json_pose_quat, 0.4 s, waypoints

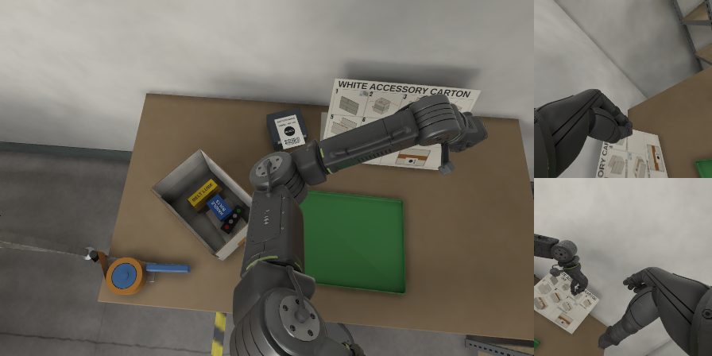R 453 -46 680, 33 24 -91, 74 54 41, 81, tips 13 -10 103, 18 89 104, 3 89 105, -10 90 102, -23 88 86. L 598 153 424, 17 -11 -98, -82 54 -20, 0, tips 12 -33 104, 17 -40 105, 4 -41 105, -10 -42 102, -23 -44 92. Base. Camera 109 259 1066, 23 22 -95, 68 -73 0
{"right": {"position": [0.453, -0.046, 0.680], "rotation": [0.094, 0.444, 0.871, 0.185], "gripper": 0.081, "thumb": [0.013, -0.010, 0.103], "index": [0.018, 0.089, 0.104], "middle": [0.003, 0.089, 0.105], "ring": [-0.010, 0.090, 0.102], "little": [-0.023, 0.088, 0.086]}, "left": {"position": [0.598, 0.153, 0.424], "rotation": [0.048, -0.470, 0.876, -0.091], "gripper": 0.000, "thumb": [0.012, -0.033, 0.104], "index": [0.017, -0.040, 0.105], "middle": [0.004, -0.041, 0.105], "ring": [-0.010, -0.042, 0.102], "little": [-0.023, -0.044, 0.092]}, "base": [0.000, 0.000, 0.000]}

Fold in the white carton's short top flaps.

{"right": {"position": [0.453, -0.048, 0.680], "thumb": [0.013, -0.010, 0.104], "index": [0.017, 0.089, 0.104], "middle": [0.003, 0.090, 0.105], "ring": [-0.010, 0.089, 0.102]}, "left": {"position": [0.599, 0.151, 0.424], "thumb": [0.013, -0.038, 0.102], "index": [0.018, -0.040, 0.104], "middle": [0.004, -0.040, 0.105]}, "base": [-0.004, 0.013, 0.069]}
